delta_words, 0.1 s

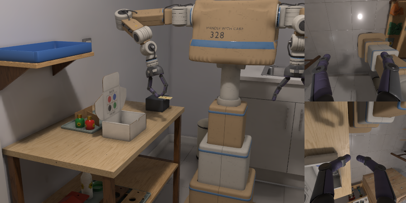R 40 405 1565, 25 96 -15, 87 -29 -40, 13, tips 0 -20 144, 0 10 143. L 588 357 1301, 0 100 0, -93 0 37, 126, tips 0 75 146, 0 -74 147. Base. Camera 574, 0 27 96, 100 0 0

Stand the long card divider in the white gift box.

R left 38 down 18 away 30 tipnear 2 cw 2 tipleft 2 open 3t500499502i500510503 L right 0 tipaway 0 B500500500
